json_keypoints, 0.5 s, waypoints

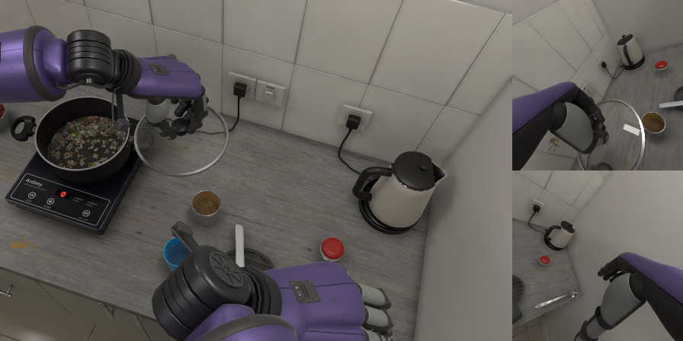R 640 82 402, 5 -22 -98, 99 -14 8, 168, tips 26 -19 216, 37 182 218, 7 183 219, -22 184 213, -49 181 180. L 645 678 246, 3 0 -100, -100 -6 -3, 23, tips 28 -54 217, 37 -103 219, 7 -104 219, -22 -100 213, -48 -103 191. Camera 424 -6 1214, 29 43 -85, 88 -46 7
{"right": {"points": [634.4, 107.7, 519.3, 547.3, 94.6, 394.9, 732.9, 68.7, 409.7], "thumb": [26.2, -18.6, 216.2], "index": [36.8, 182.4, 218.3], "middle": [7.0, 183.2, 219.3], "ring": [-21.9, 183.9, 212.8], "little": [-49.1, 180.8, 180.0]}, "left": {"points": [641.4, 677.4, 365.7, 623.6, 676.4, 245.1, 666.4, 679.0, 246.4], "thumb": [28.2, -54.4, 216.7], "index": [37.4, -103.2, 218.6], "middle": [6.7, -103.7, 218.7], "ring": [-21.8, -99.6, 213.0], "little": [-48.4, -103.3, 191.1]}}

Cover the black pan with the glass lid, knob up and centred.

{"right": {"points": [634.0, 107.1, 519.5, 547.4, 94.1, 394.7, 733.0, 68.3, 410.2], "thumb": [26.1, -18.5, 216.2], "index": [36.9, 182.3, 218.3], "middle": [6.9, 183.1, 219.3], "ring": [-21.9, 183.8, 212.8], "little": [-49.1, 180.7, 180.0]}, "left": {"points": [543.6, 748.4, 377.0, 529.3, 745.6, 257.1, 556.3, 752.9, 257.0], "thumb": [26.2, -82.4, 207.7], "index": [35.7, -87.8, 213.1], "middle": [7.5, -95.3, 216.4], "little": [-48.4, -103.2, 191.1]}}
